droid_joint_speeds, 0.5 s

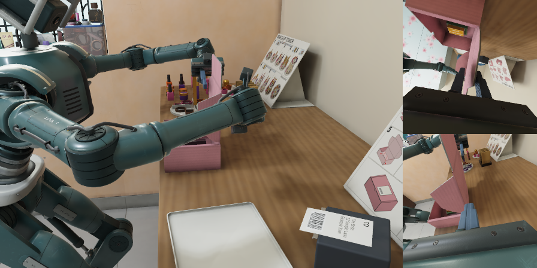R joints 82 51 -75 77 -37 71 -72, 539 -161 963, 0 90 -43, 100 0 0, 0. L joints 86 50 -77 83 143 -67 -66, 521 123 987, -2 -91 -42, 100 -2 0, 24. Torso joints 263. Base. Camera 386 -1012 1259, 8 93 -36, 99 -10 -3

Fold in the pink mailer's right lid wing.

[0.00, 0.00, 0.00, 0.00, 0.00, 0.00, 0.00, 0.98, -0.02, -0.03, 0.00, 0.04, -0.03, 0.07, 0.02, 1.00, 0.000, 0.000, 0.000, 0.000]
